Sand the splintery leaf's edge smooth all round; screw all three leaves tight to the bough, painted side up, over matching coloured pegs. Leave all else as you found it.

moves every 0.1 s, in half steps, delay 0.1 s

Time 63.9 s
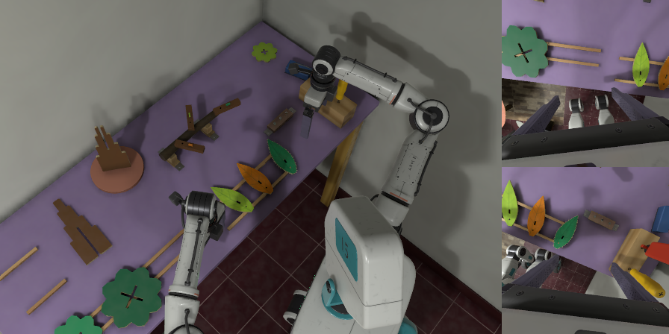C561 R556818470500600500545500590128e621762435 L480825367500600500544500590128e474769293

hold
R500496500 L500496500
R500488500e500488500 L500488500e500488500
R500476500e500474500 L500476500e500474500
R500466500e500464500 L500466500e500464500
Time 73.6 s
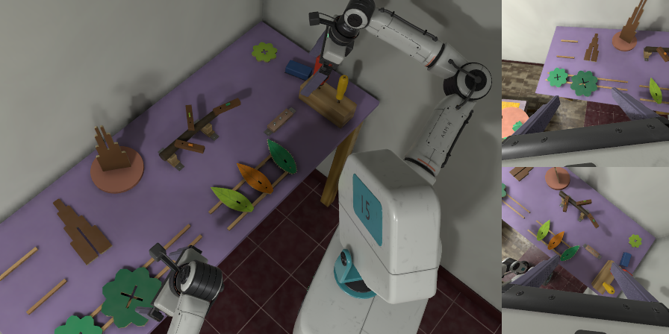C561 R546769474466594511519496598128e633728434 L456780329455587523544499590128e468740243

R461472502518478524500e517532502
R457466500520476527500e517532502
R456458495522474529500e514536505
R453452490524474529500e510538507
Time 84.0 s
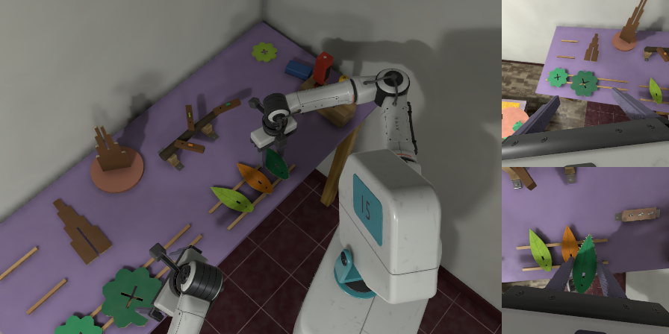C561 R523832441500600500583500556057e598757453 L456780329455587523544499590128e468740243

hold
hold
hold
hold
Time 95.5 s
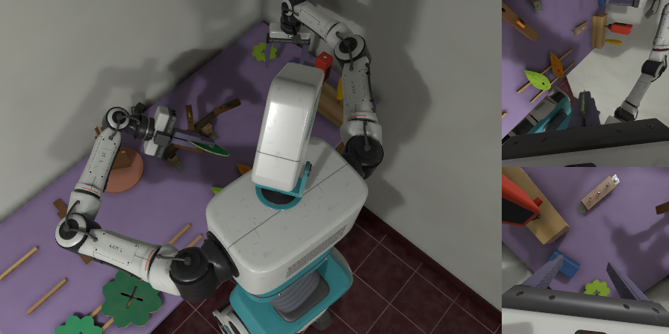C561 R538839541496600496400496507108e575755479 L482796432589545504538422549003e408776356

R544522515506550495500
R522512506503526498500
R507502502
hold
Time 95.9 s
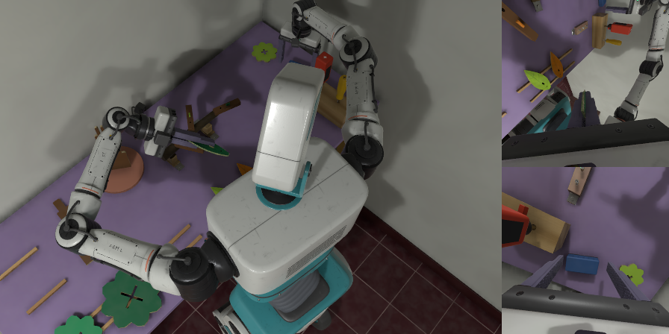C561 R548844545500600501410499544108e579757479 L482796432589545504538422549003e408776356

R499500498500500500500
hold
hold
R507500510514498492500e522492499
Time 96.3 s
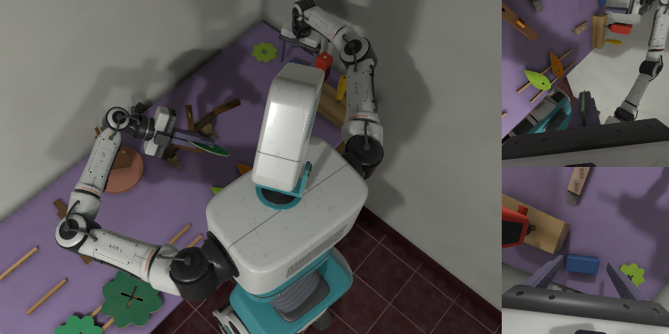C561 R548844545500600501411499545108e579757479 L482796432589545504538422549003e408776356

R516500518526498485500e539484496
R517498520531500484500e541488494
R513498518528500487500e532492493
R507498510515498494500e516496498
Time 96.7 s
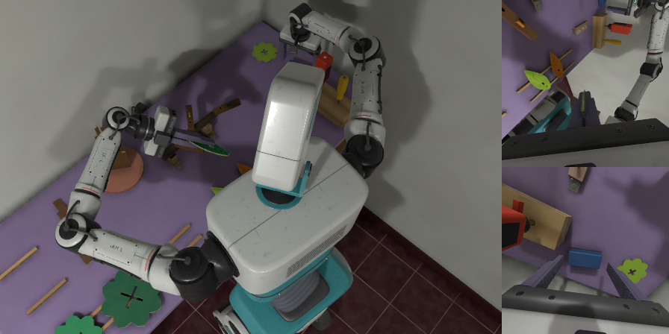C561 R551844548508598517410500544108e586754478 L482796432589545504538422549003e408776356

Re503498500
hold
hold
R500518500
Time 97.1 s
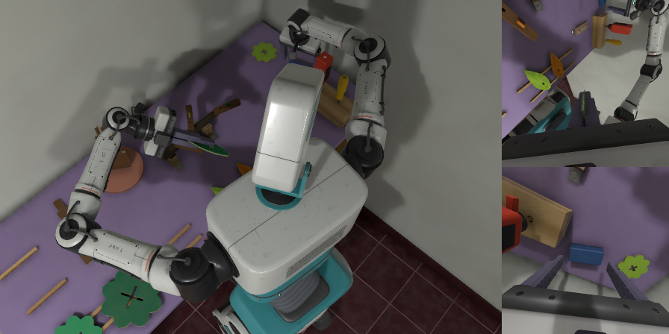C561 R551844549511597523410500543108e588754478 L482796432589545504538422549003e408777356

R500536500
R500544500500502500500
R497540500
R499528498
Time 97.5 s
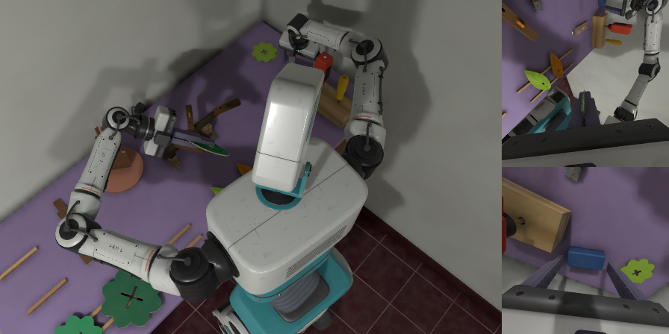C561 R552850549511597523410500544108e586757478 L482796432589545504538422549003e408777356

R500514500
R501506502
R500502500
hold
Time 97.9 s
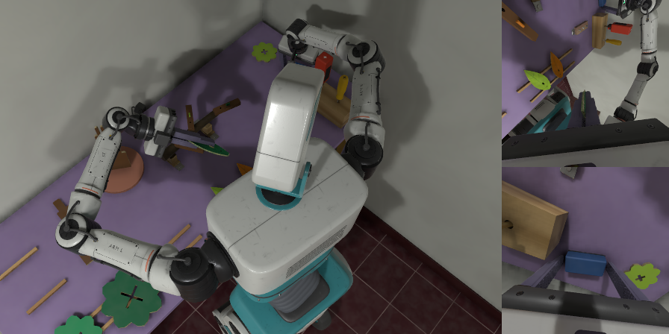C561 R551854549511597523410500544108e585759479 L482796432589545504538422549003e408777356

R500500500502500499460
R500500500502500499460
R500500500500500500460
hold
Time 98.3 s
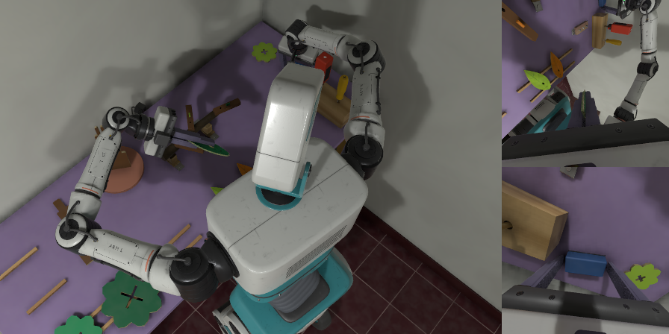C561 R551855549512596524410500544108e585759479 L482796432589545504538422549003e408777356

R500500500500500500460
R500500500500500500460
R500498500500500500490
R500486500500500500490
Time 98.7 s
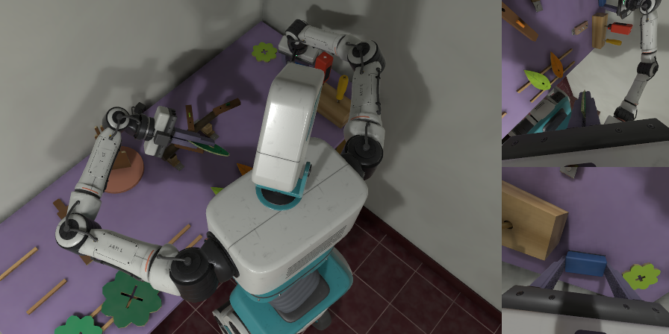C561 R551854549512596524410500544089e585759479 L482796432589545504538422549003e408777356

R500470500500500500490
R500444500
R500430500
R499452498
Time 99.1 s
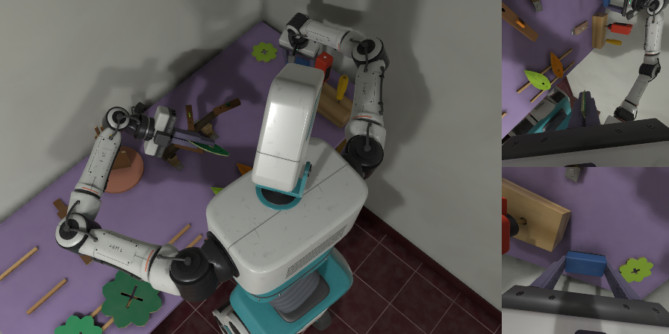C561 R551845549511596524410500544089e587756478 L482796432589545504538422549003e408777356

R502484499
hold
hold
hold
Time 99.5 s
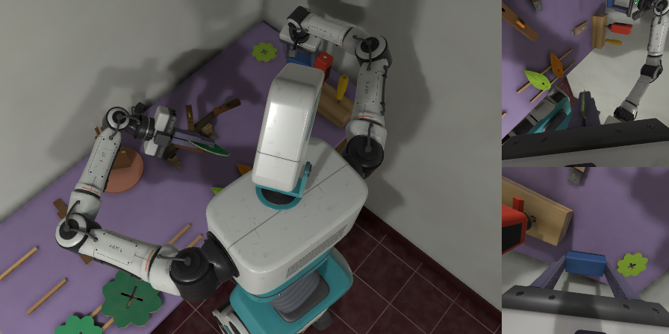C561 R551841549512597523410500544089e589753478 L482796432589545504538422549003e408777356

hold
R485480476496500501500 L507512510519500508500
R469458448488500501500 L516524518538502517500
R455446424484502502500 L522532523552504526500
R446446408482502503500 L526538528560506533500e496498488
